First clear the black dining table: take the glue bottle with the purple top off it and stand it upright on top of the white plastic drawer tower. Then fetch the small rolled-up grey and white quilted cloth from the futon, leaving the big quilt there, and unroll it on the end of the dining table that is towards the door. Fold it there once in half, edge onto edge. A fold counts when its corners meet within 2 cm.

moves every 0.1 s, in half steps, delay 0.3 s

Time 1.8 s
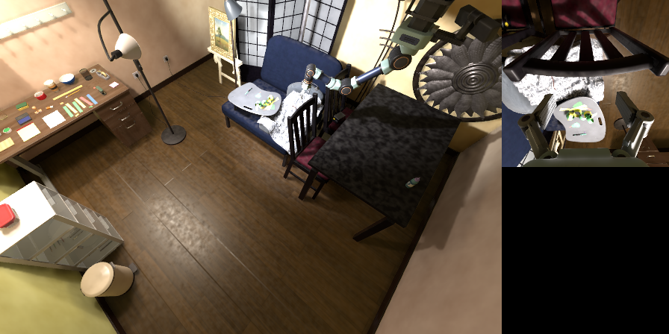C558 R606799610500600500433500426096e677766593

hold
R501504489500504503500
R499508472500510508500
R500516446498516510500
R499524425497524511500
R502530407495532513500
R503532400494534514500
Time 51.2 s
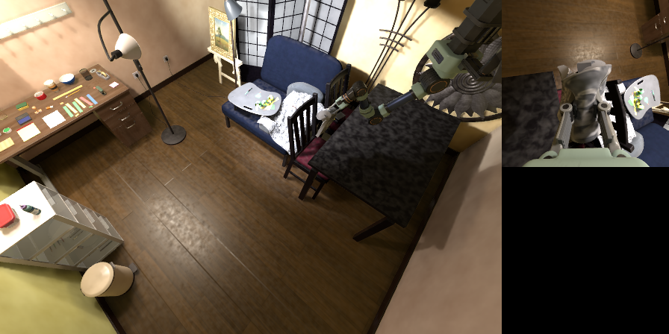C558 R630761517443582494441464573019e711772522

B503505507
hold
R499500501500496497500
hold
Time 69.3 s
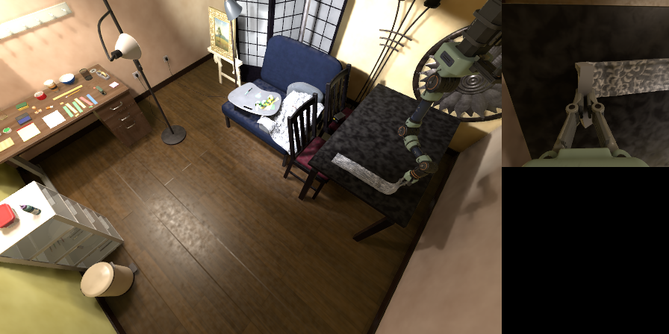C558 R756838423478598496427487567004e772787500

R426472564493498493500
R423478567493498493500
R421486571493498493500
R421496571492498491500
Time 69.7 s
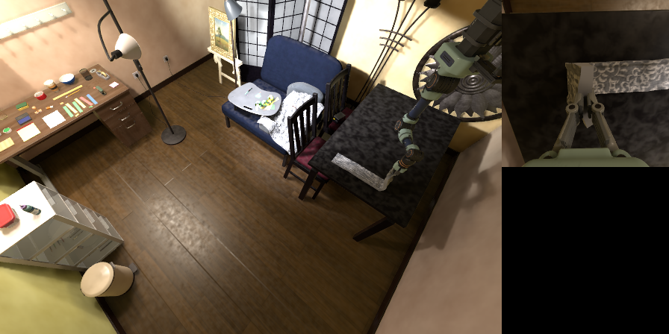C558 R740831437485598490426495567004e771788513

R421506571492498491500
R422514568492498494500
R422522568492498494500
R424526569493498493500
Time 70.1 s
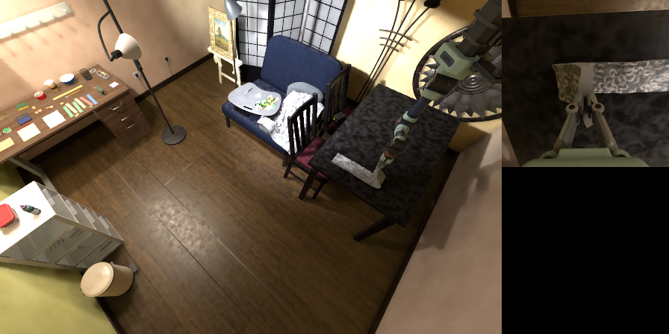C558 R723829452492598484425504566004e774788519

R424530569493498493500
R427534566493498493500
R426540564493498493500
R429542562495498494500
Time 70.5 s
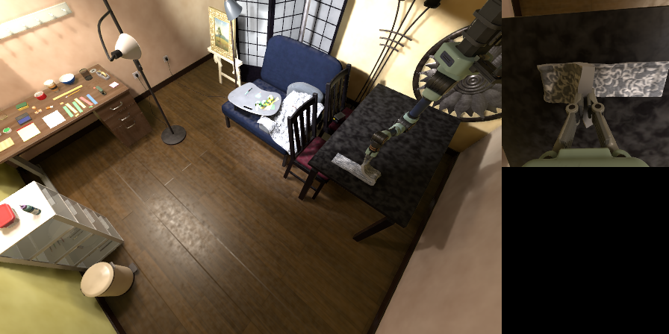C558 R706833466498598478424513564004e774788517

R433546560495500494500
R439548555495500494500
R453538543
R469524528499500499500
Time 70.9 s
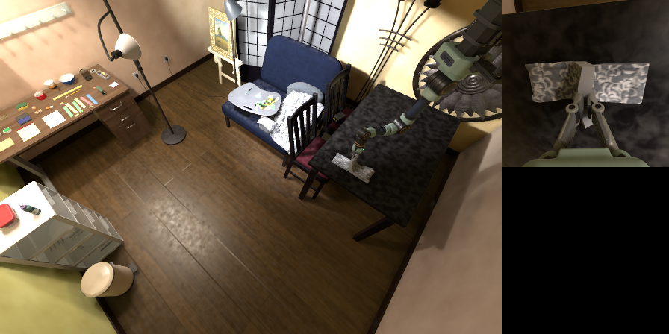C558 R691842480504596473424520562004e765788514

R484514515
R494504505
hold
hold
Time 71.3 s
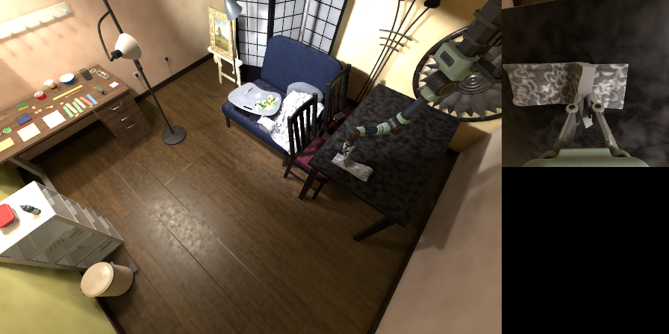C558 R682850488506595471424523561004e754787514

R491508508497498497500
R482516516496498496500
R473522524495498494500
R473528527496500493500
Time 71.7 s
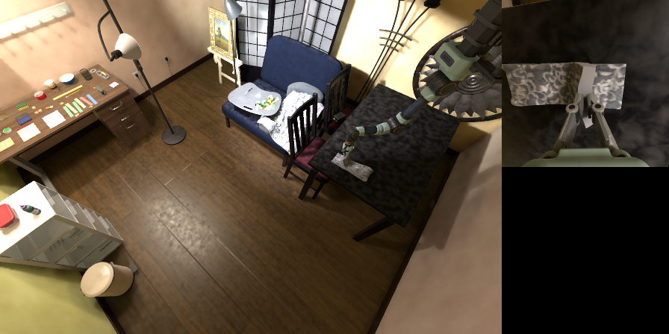C558 R682850488506596471424523561004e754786514

R475528526496500493500
R479528522
R484526518
R487520512
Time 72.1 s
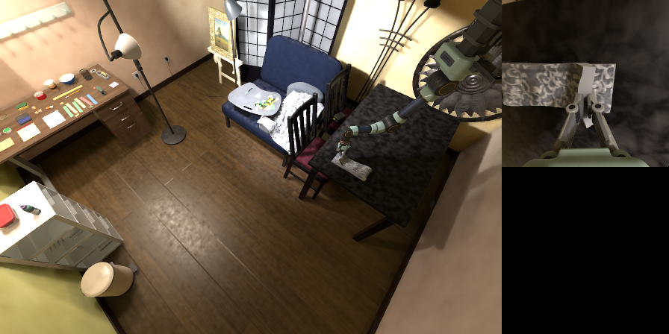C558 R676855494511594468425529560004e746784515

R493510507
hold
hold
R500500500
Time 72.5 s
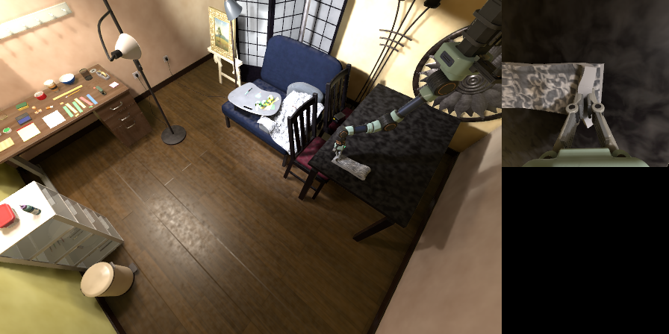C558 R672860497512594467425530559004e739782516

R500500500499500499536
hold
R500500500
hold
hold
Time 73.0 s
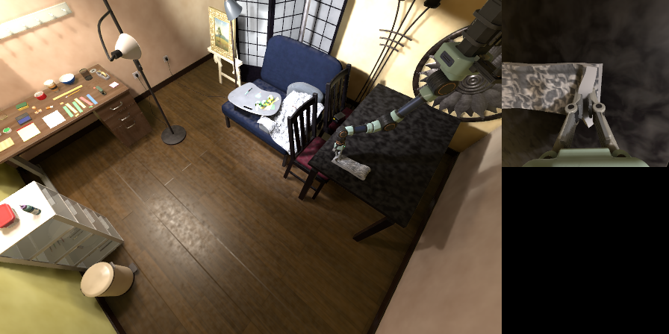C558 R672861497512594467425530559009e738782516

hold
R499498501500500500504
R493490507504500504500
R487478512508502509514
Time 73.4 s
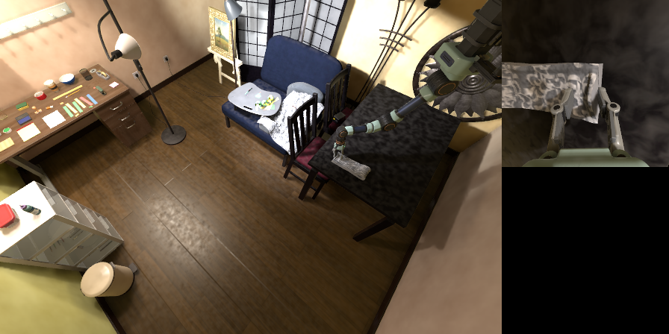C558 R672861497512594467425530559040e738782516

R487462515512502513500
R489444518516504518515
R501428516517506519500
R511420512519506521510
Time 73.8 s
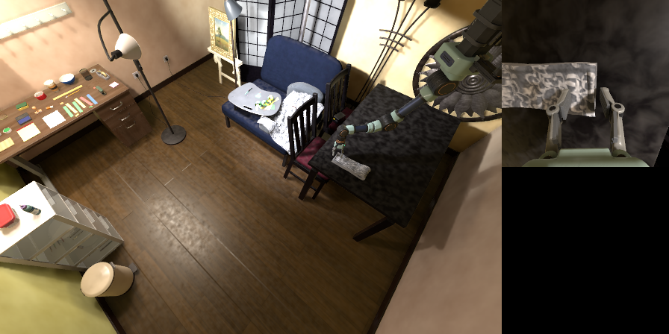C558 R671857499507595471425525561054e740782516

R511434506515504516500
R507454505511502512500
R503478503
hold
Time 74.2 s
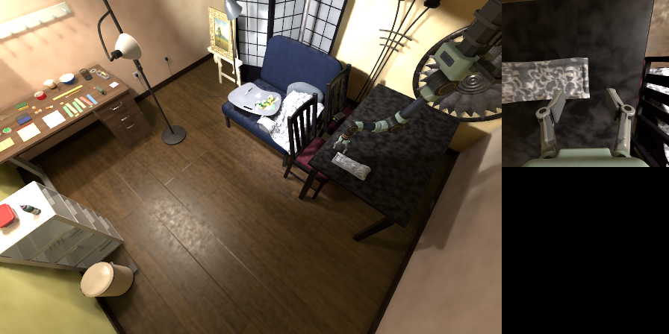C558 R671841502492598484425505566070e751786516

hold
hold
hold
hold
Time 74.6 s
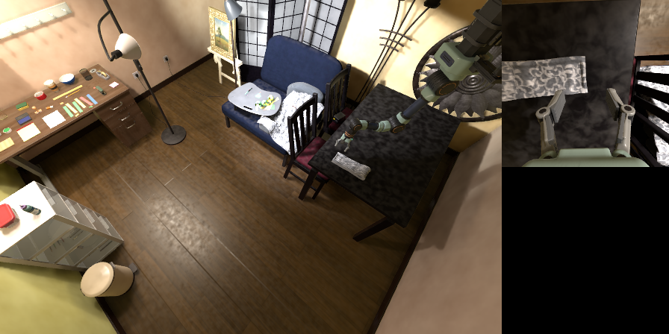C558 R672837503488598487425500566070e755787515

hold
hold
hold
hold
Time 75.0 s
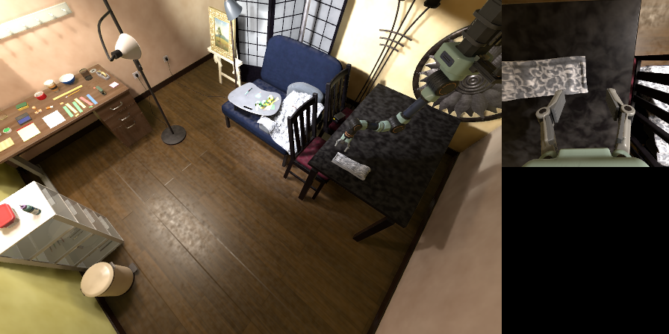C558 R672837503488598487425500566070e755787515

hold
hold
hold
hold
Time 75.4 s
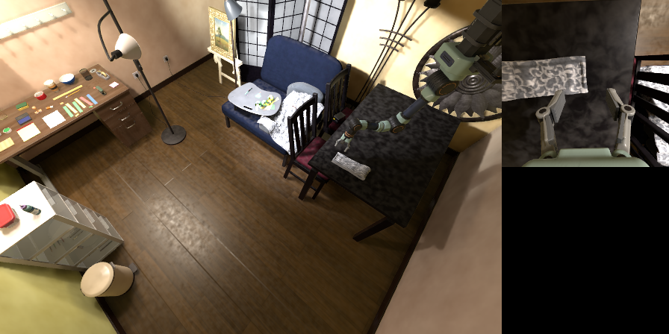C558 R672837503488598487425500566070e755787515

done
